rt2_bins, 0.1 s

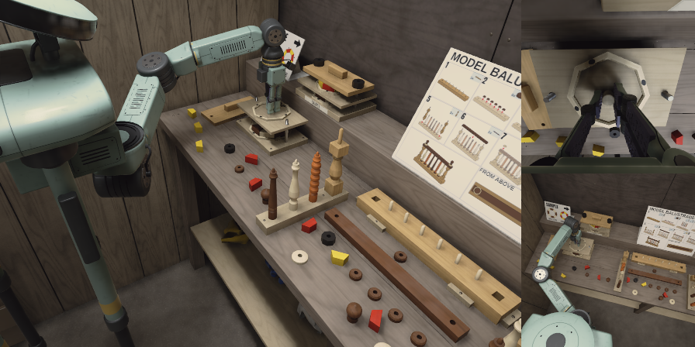R 771 207 110, 0 0 -100, -2 -100 0, 18. Base. Camera 113 -821 763, 41 68 -61, 86 -51 0

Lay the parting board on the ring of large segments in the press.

0 128 128 122 128 128 128 255 128 128 128
